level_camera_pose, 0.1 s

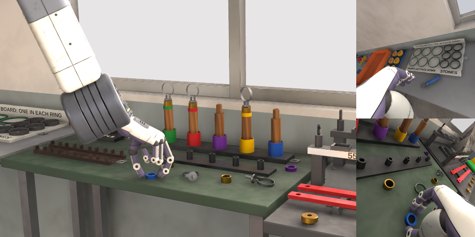R -77 403 1259, 2 100 -1, 100 -2 -4, 31, tips 15 24 124, 24 69 126, 6 69 126, -10 40 66, -21 40 59. L -619 72 1462, 0 100 0, 23 0 -97, 96, tips 15 12 123, 21 -106 124, 4 -106 125, -13 -107 122, -28 -104 102. Base. Camera 1220, -1 22 98, 100 3 0
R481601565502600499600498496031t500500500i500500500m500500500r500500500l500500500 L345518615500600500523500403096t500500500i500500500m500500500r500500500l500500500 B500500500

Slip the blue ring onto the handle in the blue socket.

R481602565502600499600498496023t500504500i500494500m500494500l500500499
